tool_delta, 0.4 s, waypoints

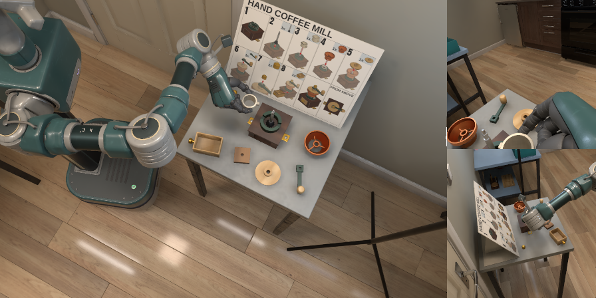R 54 1104 477, 72 70 -1, -1 -1 -100, 23, tips 15 20 124, 15 72 125, 6 45 62, -10 43 56, -22 42 51. Base. Camera 1283, -2 96 29, 100 2 0

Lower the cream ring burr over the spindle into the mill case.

R571519517476501524485t502519496i502482496m500499500r500501500l501499501 B500500500
